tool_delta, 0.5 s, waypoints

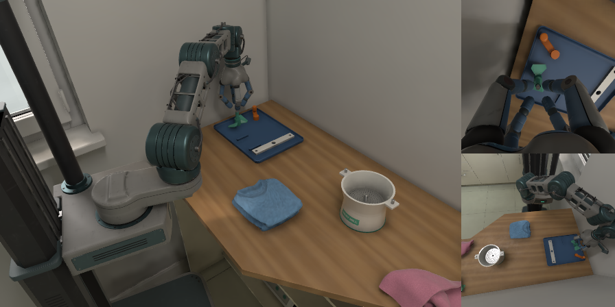R -36 692 1236, 0 100 0, 17 0 -99, 29, tips 0 -24 157, 24 0 157, 0 24 157, -24 0 157. Base. Camera 793, -5 60 80, 100 8 0

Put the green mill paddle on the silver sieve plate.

R500500548500500500499i500500500m500500500 B500500500
